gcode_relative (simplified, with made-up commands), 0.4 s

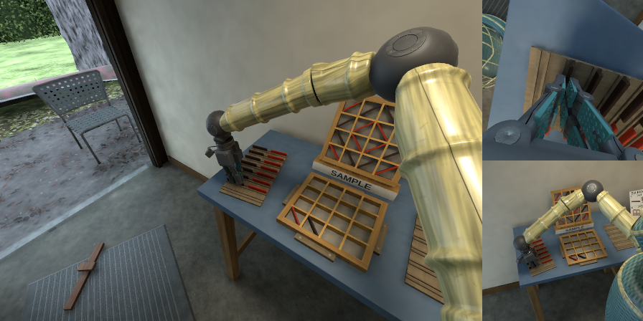R 738 76 39, -7 -19 -98, 95 -33 0, 5. Base. Camera 172 -45 607, 76 13 -64, 14 -99 -4

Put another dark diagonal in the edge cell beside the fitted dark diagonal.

G91 G1 X-1.0 Y-2.1 Z14.5 A0.0 B0.0 C0.3 S0.0
